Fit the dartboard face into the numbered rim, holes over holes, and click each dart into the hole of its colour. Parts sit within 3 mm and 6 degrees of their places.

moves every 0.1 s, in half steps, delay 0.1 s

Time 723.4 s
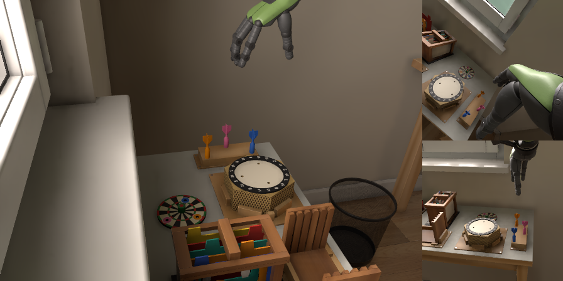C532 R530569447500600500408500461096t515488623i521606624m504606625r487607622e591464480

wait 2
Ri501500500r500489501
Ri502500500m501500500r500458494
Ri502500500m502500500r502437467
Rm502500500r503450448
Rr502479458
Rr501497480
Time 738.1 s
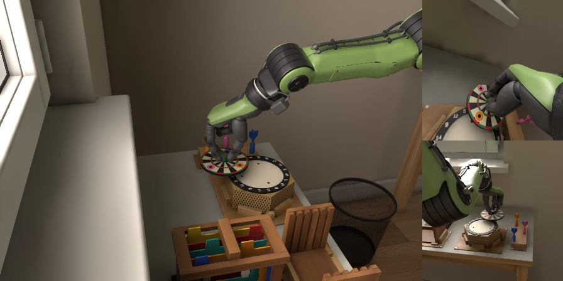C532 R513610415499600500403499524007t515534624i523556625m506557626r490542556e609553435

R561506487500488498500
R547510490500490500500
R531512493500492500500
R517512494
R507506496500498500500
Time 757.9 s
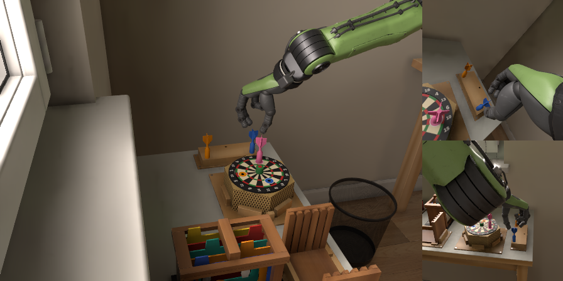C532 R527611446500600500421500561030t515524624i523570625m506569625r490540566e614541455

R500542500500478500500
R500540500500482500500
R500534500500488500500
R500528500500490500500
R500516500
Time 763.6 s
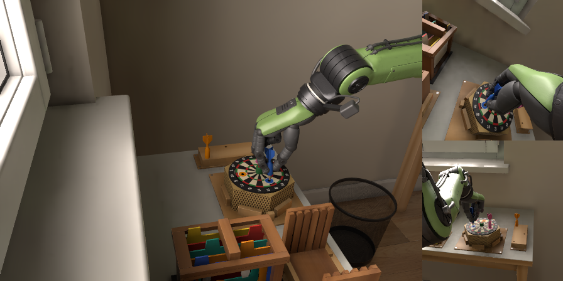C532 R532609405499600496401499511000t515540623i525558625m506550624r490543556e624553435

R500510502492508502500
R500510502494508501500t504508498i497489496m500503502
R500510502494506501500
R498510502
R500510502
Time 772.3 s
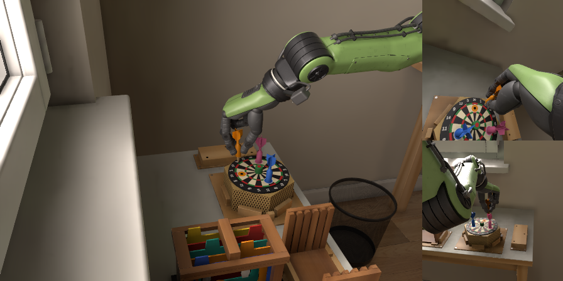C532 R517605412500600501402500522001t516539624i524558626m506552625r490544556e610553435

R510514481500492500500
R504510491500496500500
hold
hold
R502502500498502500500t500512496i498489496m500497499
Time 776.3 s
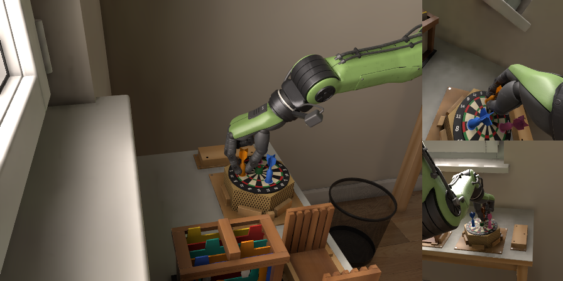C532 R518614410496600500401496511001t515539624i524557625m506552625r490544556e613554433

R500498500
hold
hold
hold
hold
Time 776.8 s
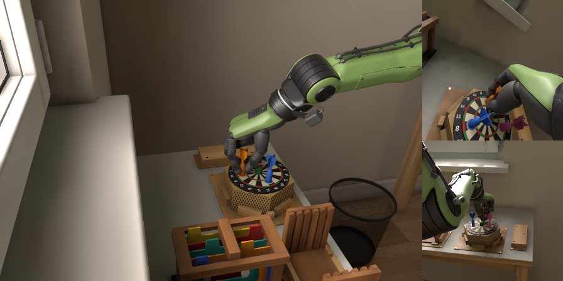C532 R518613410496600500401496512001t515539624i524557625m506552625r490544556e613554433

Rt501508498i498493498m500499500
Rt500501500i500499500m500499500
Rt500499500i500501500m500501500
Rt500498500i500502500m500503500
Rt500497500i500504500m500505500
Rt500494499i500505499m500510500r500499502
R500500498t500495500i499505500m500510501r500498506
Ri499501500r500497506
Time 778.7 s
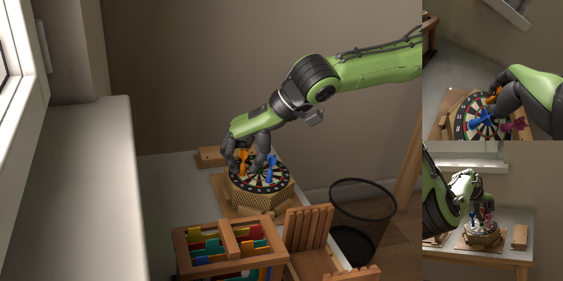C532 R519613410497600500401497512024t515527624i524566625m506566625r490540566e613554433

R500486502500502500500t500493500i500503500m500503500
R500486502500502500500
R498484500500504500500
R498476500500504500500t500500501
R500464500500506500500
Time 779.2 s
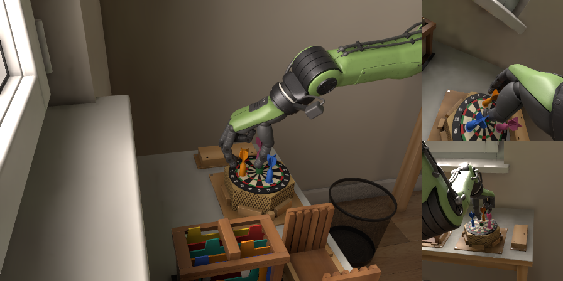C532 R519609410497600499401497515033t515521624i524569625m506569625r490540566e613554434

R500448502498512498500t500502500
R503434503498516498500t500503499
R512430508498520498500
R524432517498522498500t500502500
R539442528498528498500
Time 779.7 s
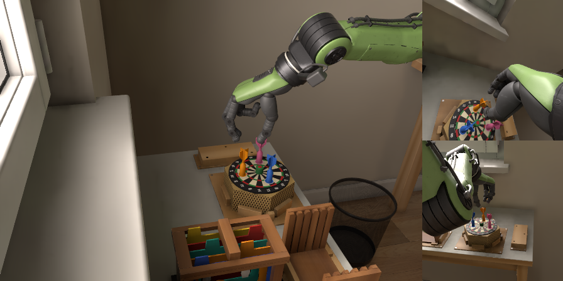C532 R520594411497600498404498528030t515524624i524569625m506569625r490540566e612552438

R551450538496530499500
R554462540498530500500
R548470535498526500500
R538480527500522500500
R531484522500518498500
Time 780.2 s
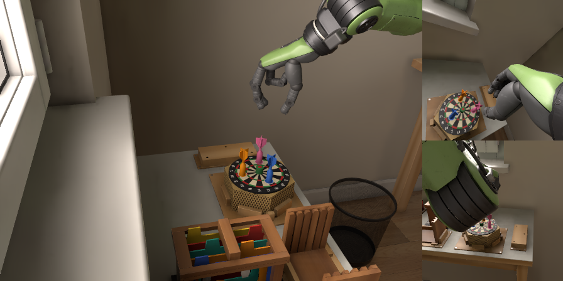C532 R534582421496600496415499553030t515524624i524569625m506569625r490540566e616541455

R522488516500514498500
R515492511500510500500
hold
hold
R500500498
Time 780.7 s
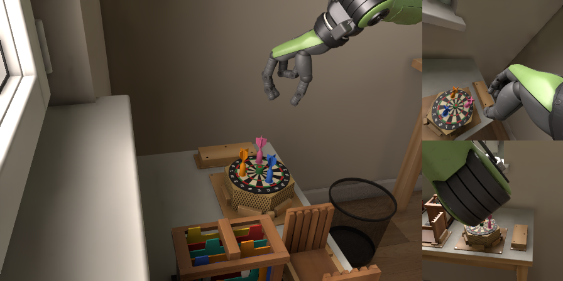C532 R537580424496600496419499559030t515524624i524569625m506569625r490540566e617538458

hold
hold
hold
hold
hold
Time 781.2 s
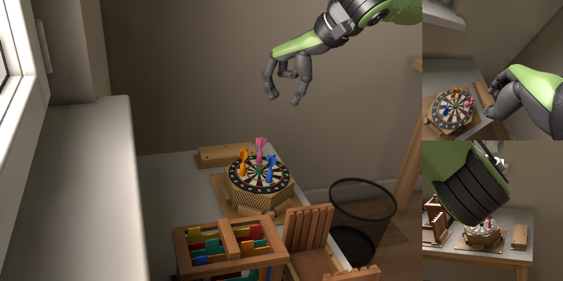C532 R537580424496600497419499559030t515524624i524569625m506569625r490540566e617538458

hold
hold
hold
hold
hold
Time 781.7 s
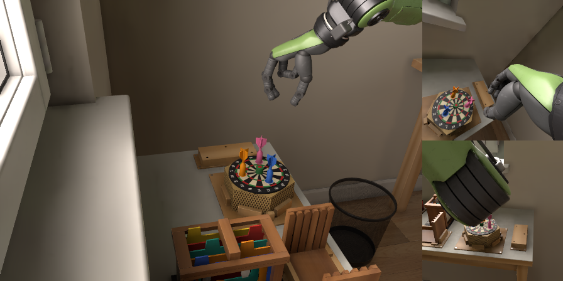C532 R537580424496600497419499559030t515524624i524569625m506569625r490540566e617538458

done
